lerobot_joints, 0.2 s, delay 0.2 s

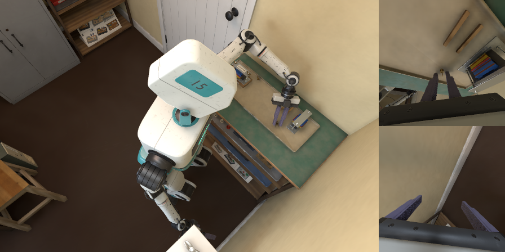R joints -10 0 24 52 -107 27 8, 344 -300 412, 62 14 -77, -78 11 -61, 128. L joints 67 79 -83 92 -62 61 107, 448 358 827, 16 -53 -83, 96 29 0, 24. Torso joints 328. Base. Camera 257 -356 2038, -18 37 -91, 90 44 0
{"right_j1.pos": -9.6, "right_j2.pos": -0.3, "right_j3.pos": 24.0, "right_j4.pos": 51.8, "right_j5.pos": -106.9, "right_j6.pos": 26.7, "right_j7.pos": 7.5, "right_grip.pos": 100, "left_j1.pos": 67.2, "left_j2.pos": 79.2, "left_j3.pos": -83.2, "left_j4.pos": 92.0, "left_j5.pos": -61.6, "left_j6.pos": 60.9, "left_j7.pos": 107.1, "left_grip.pos": 19, "t1.pos": 328.0, "forward.pos": 0.0, "left.pos": 0.0, "turn_left.pos": 0.0}

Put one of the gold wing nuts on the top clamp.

{"right_j1.pos": -9.8, "right_j2.pos": -0.3, "right_j3.pos": 23.9, "right_j4.pos": 52.2, "right_j5.pos": -107.2, "right_j6.pos": 26.7, "right_j7.pos": 7.9, "right_grip.pos": 100, "left_j1.pos": 79.9, "left_j2.pos": 69.3, "left_j3.pos": -90.1, "left_j4.pos": 99.4, "left_j5.pos": -90.6, "left_j6.pos": 76.7, "left_j7.pos": 136.7, "left_grip.pos": 19, "t1.pos": 327.4, "forward.pos": -0.2, "left.pos": 0.0, "turn_left.pos": 0.0}
